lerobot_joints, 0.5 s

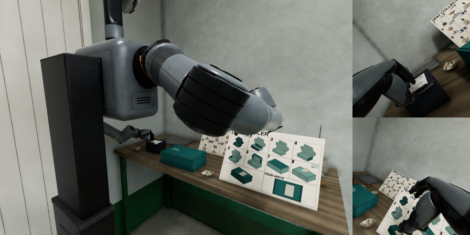R joints -51 57 26 123 -60 29 134, 398 -331 335, 34 40 -86, 89 17 43, 76, tips 17 0 124, 28 93 125, 6 93 125, -13 40 66. L joints -4 56 -37 85 -68 -26 132, 547 365 98, 52 6 -85, -84 -10 -53, 20, tips 17 -29 124, 25 -65 125, 6 -64 125, -13 -40 67. Torso joints 857. Base. Camera -345 -585 501, 77 61 -18, 62 -78 -1
{"right_j1.pos": -51.4, "right_j2.pos": 57.2, "right_j3.pos": 26.3, "right_j4.pos": 123.5, "right_j5.pos": -60.5, "right_j6.pos": 28.8, "right_j7.pos": 134.5, "right_grip.pos": 79, "right_thumb_x.pos": 16.9, "right_thumb_y.pos": 0.4, "right_thumb_z.pos": 123.6, "right_index_x.pos": 27.8, "right_index_y.pos": 92.9, "right_index_z.pos": 125.0, "right_middle_x.pos": 5.6, "right_middle_y.pos": 92.7, "right_middle_z.pos": 125.0, "right_ring_x.pos": -13.1, "right_ring_y.pos": 40.3, "right_ring_z.pos": 66.4, "left_j1.pos": -3.6, "left_j2.pos": 56.5, "left_j3.pos": -37.2, "left_j4.pos": 84.8, "left_j5.pos": -68.0, "left_j6.pos": -26.4, "left_j7.pos": 131.7, "left_grip.pos": 20, "left_thumb_x.pos": 16.8, "left_thumb_y.pos": -28.8, "left_thumb_z.pos": 123.7, "left_index_x.pos": 25.2, "left_index_y.pos": -65.3, "left_index_z.pos": 124.8, "left_middle_x.pos": 5.6, "left_middle_y.pos": -64.3, "left_middle_z.pos": 124.5, "left_ring_x.pos": -13.1, "left_ring_y.pos": -40.0, "left_ring_z.pos": 66.7, "t1.pos": 857.2, "forward.pos": 0.0, "left.pos": 0.0, "turn_left.pos": 0.0}

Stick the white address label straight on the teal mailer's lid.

{"right_j1.pos": -51.6, "right_j2.pos": 57.3, "right_j3.pos": 26.5, "right_j4.pos": 123.6, "right_j5.pos": -60.5, "right_j6.pos": 28.9, "right_j7.pos": 134.6, "right_grip.pos": 79, "right_thumb_x.pos": 16.9, "right_thumb_y.pos": 0.8, "right_thumb_z.pos": 123.5, "right_index_x.pos": 27.7, "right_index_y.pos": 93.1, "right_index_z.pos": 124.9, "right_middle_x.pos": 5.6, "right_middle_y.pos": 92.9, "right_middle_z.pos": 125.0, "right_ring_x.pos": -13.1, "right_ring_y.pos": 40.3, "right_ring_z.pos": 66.5, "left_j1.pos": -3.3, "left_j2.pos": 57.3, "left_j3.pos": -38.1, "left_j4.pos": 85.2, "left_j5.pos": -67.5, "left_j6.pos": -27.0, "left_j7.pos": 132.2, "left_grip.pos": 8, "left_thumb_x.pos": 16.9, "left_thumb_y.pos": -34.9, "left_thumb_z.pos": 123.2, "left_index_x.pos": 24.9, "left_index_y.pos": -57.6, "left_index_z.pos": 124.7, "left_middle_x.pos": 5.6, "left_middle_y.pos": -59.3, "left_middle_z.pos": 124.0, "left_ring_x.pos": -13.2, "left_ring_y.pos": -39.7, "left_ring_z.pos": 66.4, "t1.pos": 856.2, "forward.pos": 0.1, "left.pos": 0.0, "turn_left.pos": 0.0}
